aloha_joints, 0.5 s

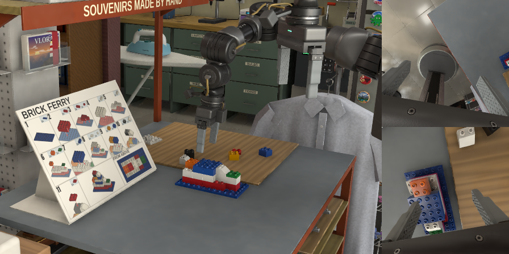R joints 113 64 -124 108 -74 1 -6, 462 -484 108, 6 -5 -100, -68 -73 0, 84. L joints 155 -7 -136 95 -25 60 -159, 457 5 397, 0 0 -100, 0 -100 0, 110. Torso joints 727. Base. Camera 992 965 639, -30 -91 -30, -95 30 3
[2.711, -0.121, -2.368, 1.654, -0.444, 1.051, -2.776, 1.00, 1.974, 1.115, -2.159, 1.878, -1.298, 0.018, -0.099, 0.77, 0.727, 0.000, 0.000, 0.000]

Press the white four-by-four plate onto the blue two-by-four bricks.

[2.711, -0.122, -2.368, 1.653, -0.444, 1.052, -2.776, 1.00, 1.936, 1.248, -2.168, 1.620, -1.170, -0.151, -0.518, 0.77, 0.726, 0.000, 0.000, 0.000]
